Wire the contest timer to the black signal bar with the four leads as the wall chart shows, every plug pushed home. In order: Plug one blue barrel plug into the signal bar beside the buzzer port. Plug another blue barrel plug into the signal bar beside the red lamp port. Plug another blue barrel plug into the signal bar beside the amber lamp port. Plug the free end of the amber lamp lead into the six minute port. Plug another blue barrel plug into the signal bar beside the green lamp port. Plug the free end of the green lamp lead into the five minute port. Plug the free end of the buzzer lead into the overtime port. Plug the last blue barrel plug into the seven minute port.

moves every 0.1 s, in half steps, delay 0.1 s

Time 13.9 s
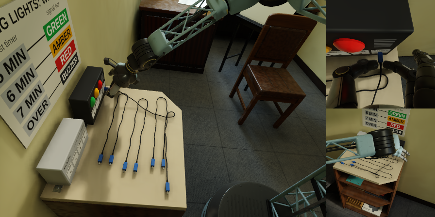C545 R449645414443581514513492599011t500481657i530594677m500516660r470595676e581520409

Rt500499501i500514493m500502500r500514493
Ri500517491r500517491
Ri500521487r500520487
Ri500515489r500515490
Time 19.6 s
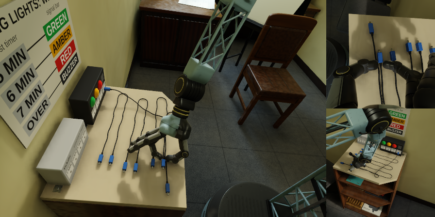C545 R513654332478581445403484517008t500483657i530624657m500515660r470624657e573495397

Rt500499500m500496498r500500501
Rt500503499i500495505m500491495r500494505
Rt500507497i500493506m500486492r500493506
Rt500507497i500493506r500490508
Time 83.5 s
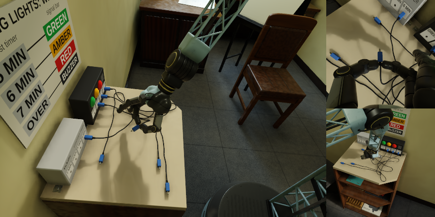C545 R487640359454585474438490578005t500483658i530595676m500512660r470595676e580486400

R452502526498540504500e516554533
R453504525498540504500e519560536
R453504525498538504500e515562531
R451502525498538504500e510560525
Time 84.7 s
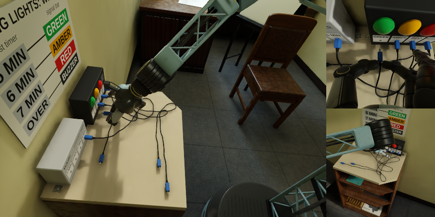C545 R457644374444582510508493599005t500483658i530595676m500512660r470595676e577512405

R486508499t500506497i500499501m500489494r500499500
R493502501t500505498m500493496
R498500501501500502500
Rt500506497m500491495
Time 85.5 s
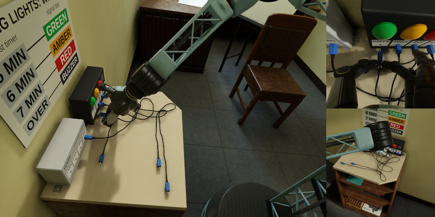C545 R454646374443581512509492599005t500483659i530594677m500511661r470594676e575516404

Rt500509495m500487492
Rt500510494m500485491r500499500
R498500501500498500500t500511493m500483489
R496498501500496500500t500512493m500482489
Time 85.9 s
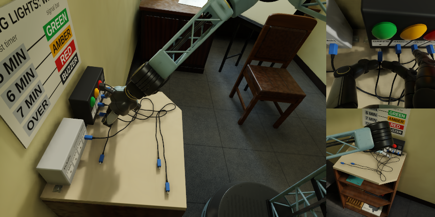C545 R454646374443581512509492599005t500483659i530595676m500511661r470595676e575516404

R491498502500496500500
R488498502500496500500
R487498503
R488498502
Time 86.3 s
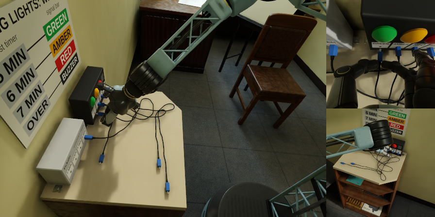C545 R452646375443582510507493599005t500483659i530595676m500511661r470594676e574515403

R487500500
R487500500500502500500
R484498503500504500500
R480498504502506499500
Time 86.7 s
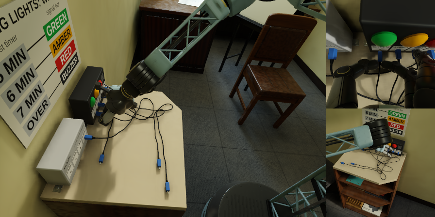C545 R450646375443582510508493599005t500483659i530595676m500511661r470594676e572515402

R478498505502506499500
R480500504
R484500503
R487500503501500502500
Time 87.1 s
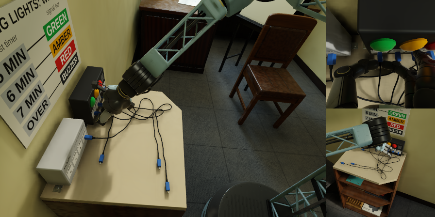C545 R448645375444582512511493599005t500483658i530595676m500512661r470594676e570515400

hold
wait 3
R490502503
R494502502
R497502503
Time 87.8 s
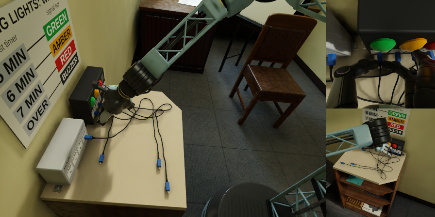C545 R448645375444582512512493599005t500483658i530595676m500512661r470594676e570516400

R500502503r500501500
Rt500509495i500505498m500487492r500508496
Rt500502498i500517491m500498497r500517491
Rt500497499i500520489m500505499r500521488
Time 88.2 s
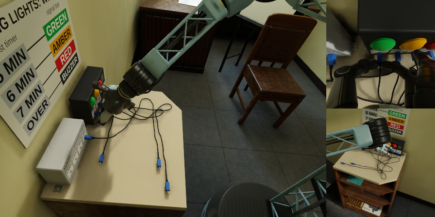C545 R448645375443582512512493599005t500483659i530595676m500512661r470595676e571516400

Rt500496499i500516490m500507499r500519488
Ri500515488m500507501r500520485
Rt500497500i500511491r500519484
Rt500499500m500501500r500516485
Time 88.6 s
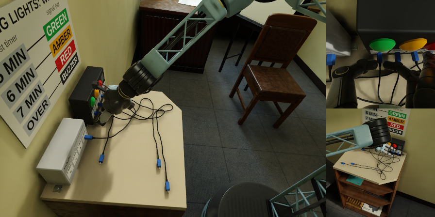C545 R448646375443582512511493599014t500480658i530616664m500517660r470617663e570516400

R502498499i500504497r500506494
Rr500497503
Rr500494506
hold
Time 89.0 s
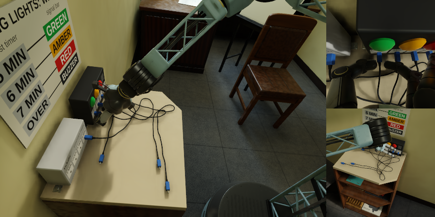C545 R448645375444582513511492599016t500479657i530625657m500519660r470630651e570515400

Rt500501500r500497503
Rt500499500m500501500
R507494499
R516488500
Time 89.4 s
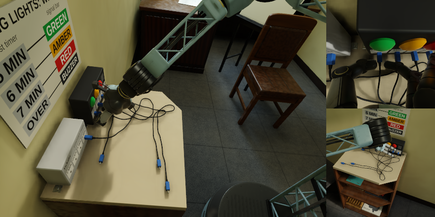C545 R448645375444582513511492599016t500479657i530625657m500519660r470625657e570515400

R527478499500498500500e520480515
R536472497499494498500e528468519
R541470493497486497500e529460517
R538472487496478495500
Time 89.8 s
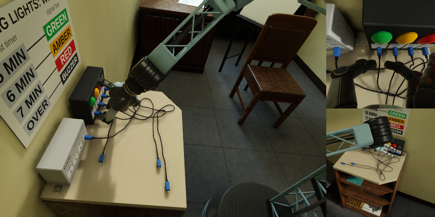C545 R455641375444582511509493599018t500478658i530625657m500519660r470625657e574511403

R537478483495472494500
R533480481493468495500
R527484483493470495500
R524490485495474494500
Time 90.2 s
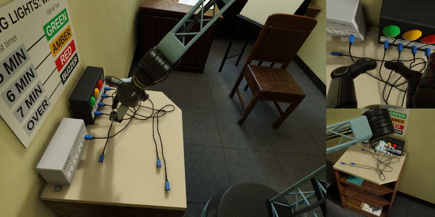C545 R462636371445584497488496599018t500478658i530625657m500519660r470625657e578500404

R523494484497478493500
R517490489496482495500e436410395
R509490492499484498500e427418379
R509488495499486498500e428430373
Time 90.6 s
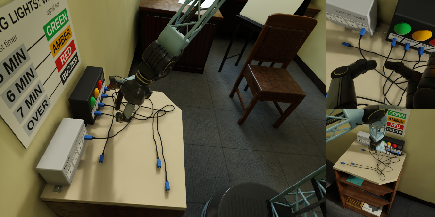C545 R466635368449585488475499597018t500478658i530625657m500519660r470625657e571485391

R517490489499486496500e446450395
R515486493499486496500e466466427
R516492492499484496500e477480449
R521490488499478493500e481482454
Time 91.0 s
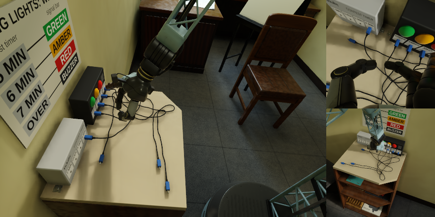C545 R468632367452585481464500593018t500478658i530625657m500519660r470625657e561474371

R528484480498470491500e481480451
R534480478498464491500e483482454
R534482478498462491500
R532482479497462490500
